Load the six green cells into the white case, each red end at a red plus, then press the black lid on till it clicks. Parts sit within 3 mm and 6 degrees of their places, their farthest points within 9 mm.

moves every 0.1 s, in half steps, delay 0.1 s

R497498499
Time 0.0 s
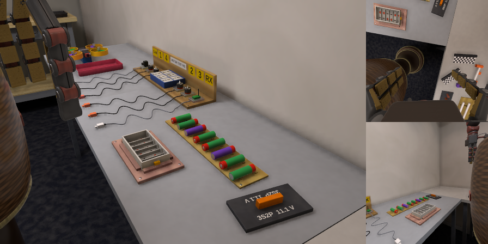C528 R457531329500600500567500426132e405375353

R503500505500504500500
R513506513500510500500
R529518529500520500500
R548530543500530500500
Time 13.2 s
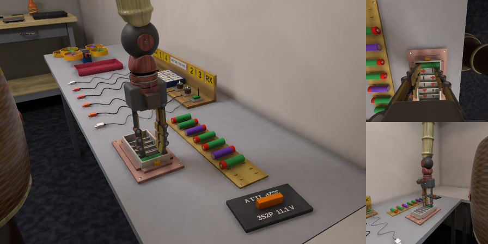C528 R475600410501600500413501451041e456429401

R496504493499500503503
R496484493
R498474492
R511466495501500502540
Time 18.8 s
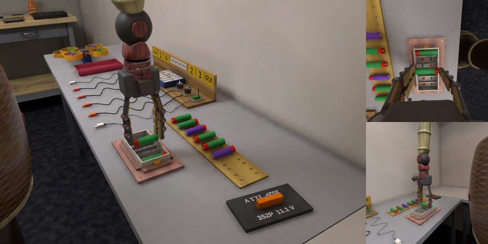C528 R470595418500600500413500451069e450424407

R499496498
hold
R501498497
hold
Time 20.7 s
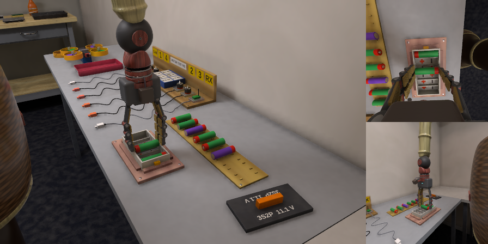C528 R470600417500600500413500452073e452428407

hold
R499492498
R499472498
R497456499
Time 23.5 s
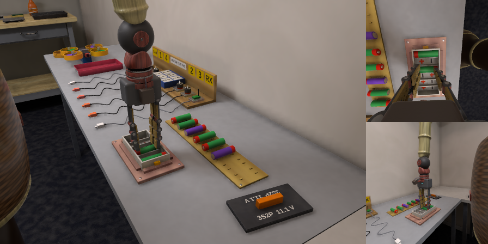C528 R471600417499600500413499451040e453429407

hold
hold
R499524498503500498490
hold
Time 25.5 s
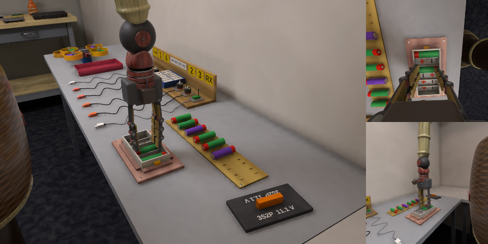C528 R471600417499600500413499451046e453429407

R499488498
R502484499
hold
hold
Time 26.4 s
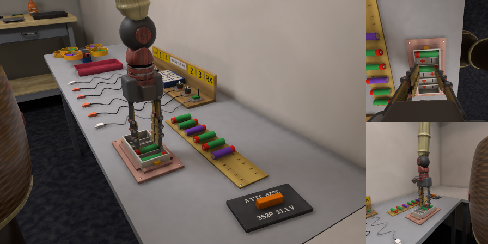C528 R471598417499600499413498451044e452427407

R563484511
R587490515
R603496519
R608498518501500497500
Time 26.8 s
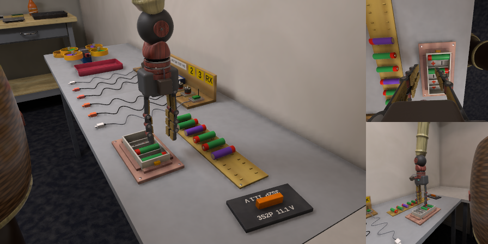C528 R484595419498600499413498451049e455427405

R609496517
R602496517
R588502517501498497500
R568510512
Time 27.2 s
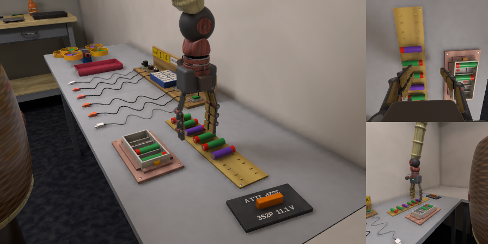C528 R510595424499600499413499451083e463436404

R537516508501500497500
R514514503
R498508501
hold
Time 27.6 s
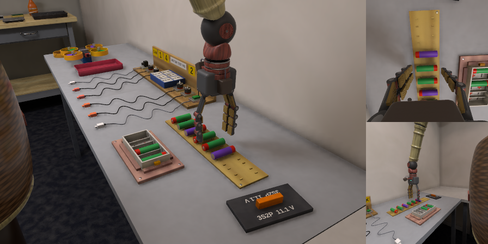C528 R518599426499600500413499451083e466441404

hold
hold
hold
hold
hold
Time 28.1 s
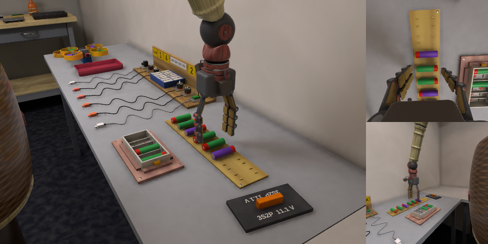C528 R518599426500600500413500451083e466441404

R497496502
hold
hold
hold
R497510499
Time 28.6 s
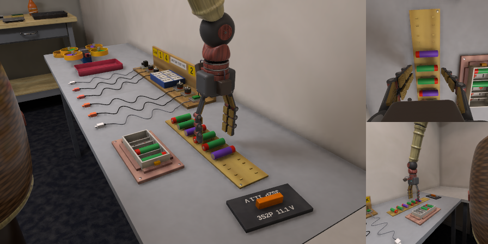C528 R518599426500600500413500451083e466441404

R494522499
R494522499
R498512501
hold
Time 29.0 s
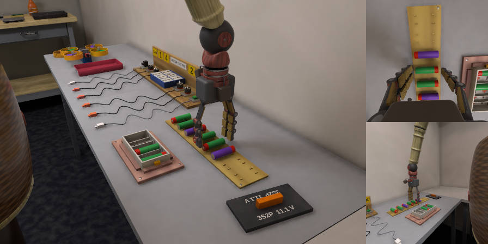C528 R518604426500600500413500451083e467444405

hold
R497496499502500499480
hold
hold
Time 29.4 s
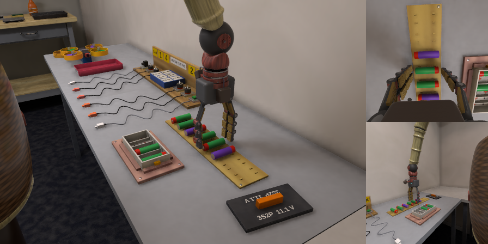C528 R517604426500600500413500451083e467445404

hold
hold
hold
hold
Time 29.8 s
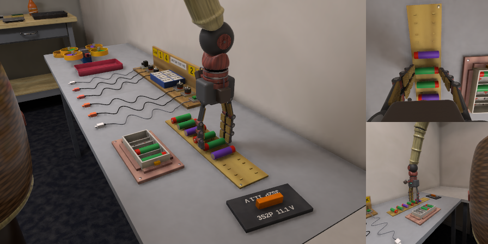C528 R517604426500600500413500451070e467445404

hold
R497494499500500500493
R497484499500500500504
R496470500
R491450501
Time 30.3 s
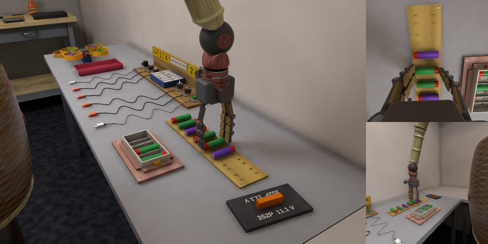C528 R517603426500600500413500451069e467444404

R483438499
R457444498
R427462496
R407480494
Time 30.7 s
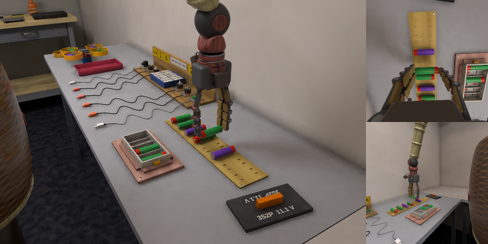C528 R513593425500600501413501451069e462434403

R400490493
R396498496
R398498495
R400498493
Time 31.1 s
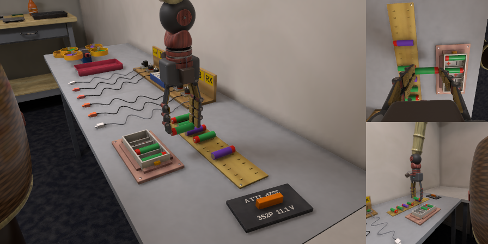C528 R492590424501600501413501451069e455425405

R401500492
R414506494
R433510494
R463514497
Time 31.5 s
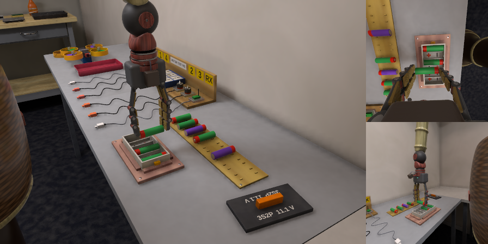C528 R472591423501600500413501451069e448421409

R485516498
hold
hold
hold
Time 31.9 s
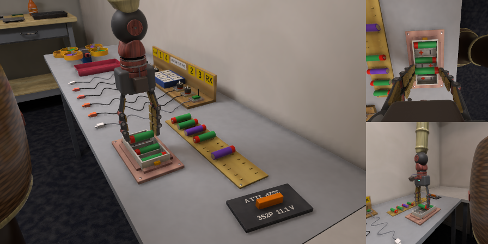C528 R467595423500600500413500451069e448424410

hold
hold
R499498498
hold
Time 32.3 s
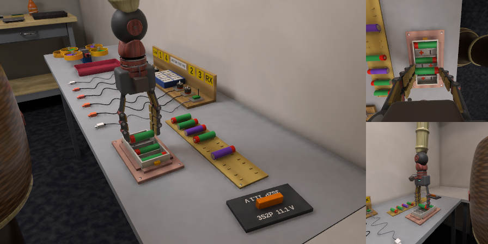C528 R467594422500600500413500451069e448423410

R501498497
hold
hold
hold
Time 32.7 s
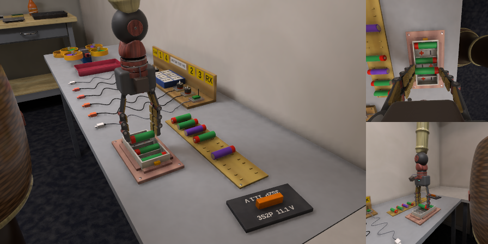C528 R467595422500600500413500451069e448424410

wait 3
R500500500
R500506500497500499500
R500510500
R497512499
R497516499
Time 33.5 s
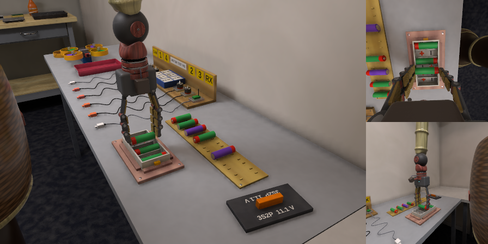C528 R468596423500600499413500451069e449425411

R497518499502500499514
R498512497
hold
hold
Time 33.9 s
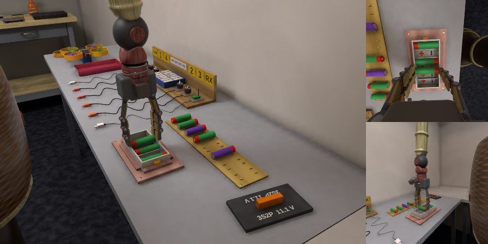C528 R468599423501600500413501451069e450427412

hold
hold
hold
hold
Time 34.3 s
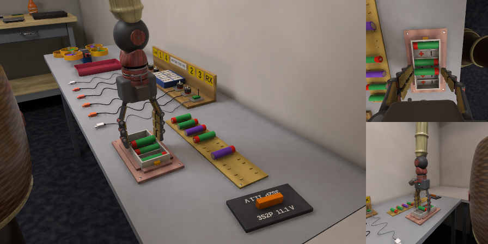C528 R468600423500600500413500451084e450429412

R497490499
R500472500
R500456500
R499466498
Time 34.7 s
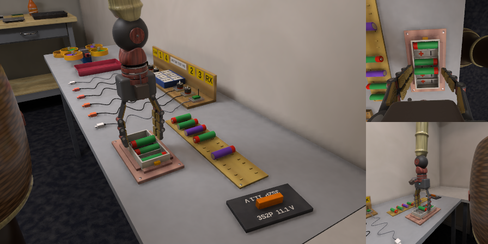C528 R468598423501600500413500451083e449427411

hold
hold
R500498500500500500460
R499496498500500500460
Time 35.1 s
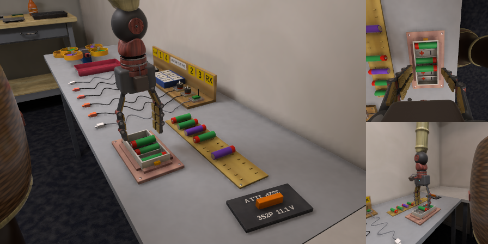C528 R467594422501600500413500451083e448423410

R497496499500500500460
hold
hold
R499498498500500500460
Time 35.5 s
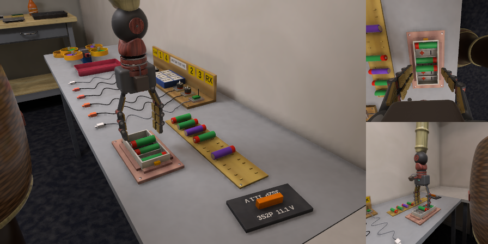C528 R467594423500600500413500451080e448423410

R499498498500500500466
hold
R499496498
hold
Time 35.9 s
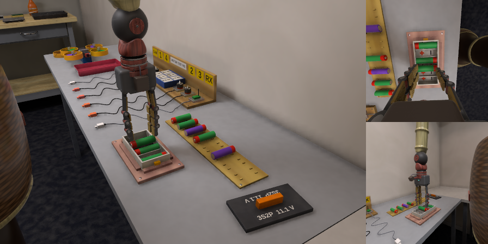C528 R467594423500600500413500451047e448423411

R499498498
R499510498
R499520498
R499528498
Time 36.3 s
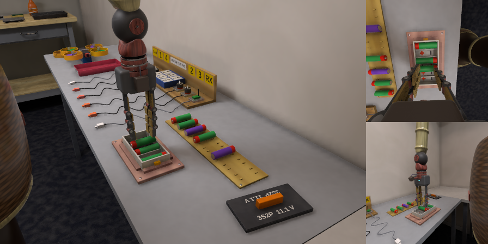C528 R468595423500600500413500451039e448424411

R499530498
R499536498
R499536498
R499526498
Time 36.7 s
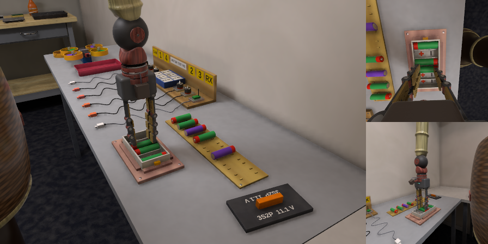C528 R467600422500600500413500451040e450429412

R499526498500498500497
R499526498502498499496
R496526498502500499508
hold
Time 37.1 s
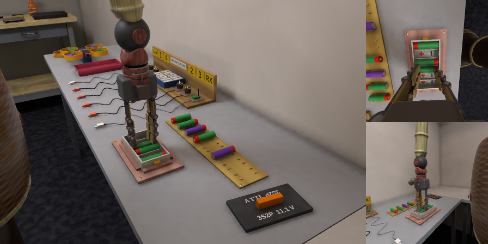C528 R468600423500600499413499451040e450429412

hold
hold
R499526498502500499490
hold
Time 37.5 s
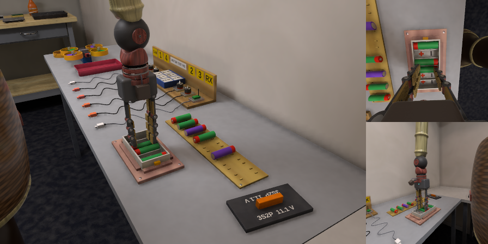C528 R468600423500600499413499451039e450429412

hold
R499506498502500499510
R499488498502500499505
R510476501503500498500
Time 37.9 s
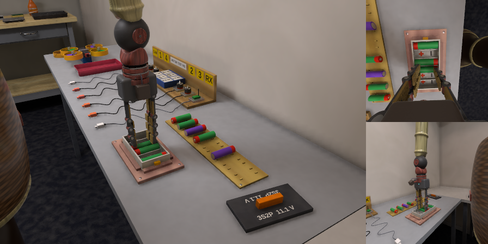C528 R467600422499600498413499451035e450429412

R521468504503500498540
R548474513502500499540
R580484524500500500540
R603492530500500500540
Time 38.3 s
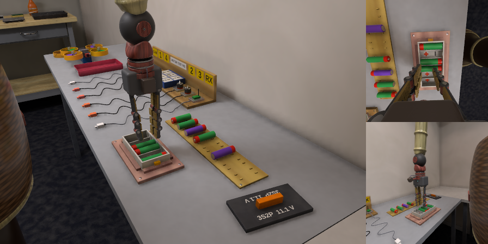C528 R473595424500600500413500451036e450425410

R607498533500500500540
R606498531
R602498529
R588502525
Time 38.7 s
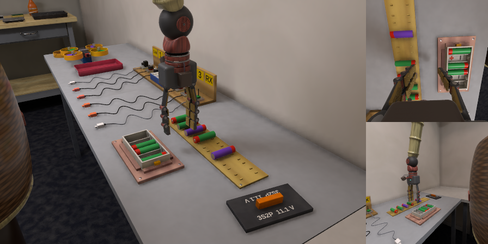C528 R499595432499600499413499451074e458433410

R567508522
R538516512
R512518504
R500510500
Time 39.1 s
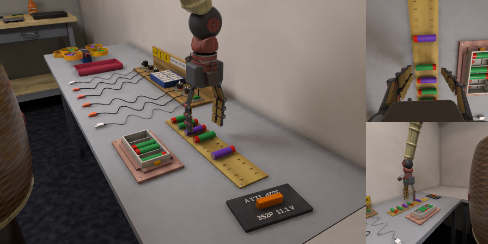C528 R512598436499600499413499451083e462439411

R497500499
R497496499502500499500
hold
hold
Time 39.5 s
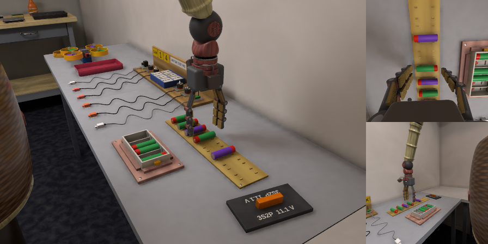C528 R512599436500600500413500451083e462441411

hold
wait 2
R498494501
hold
hold
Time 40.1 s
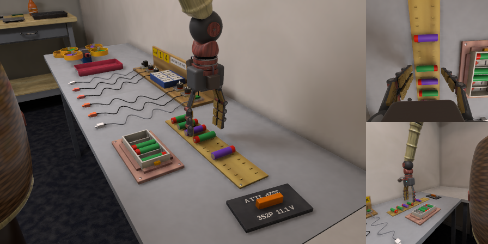C528 R512599436500600500413500451083e462441411

R497498499
hold
R497504499
R497516499
R497524499
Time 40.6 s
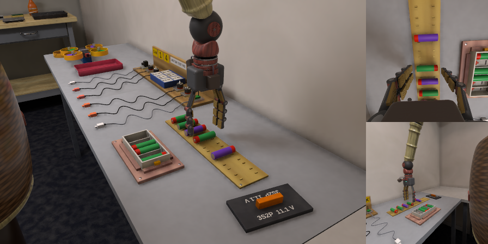C528 R512600436500600500413500451083e462441411

R497520499
R497508499500500500480
R496500498
hold
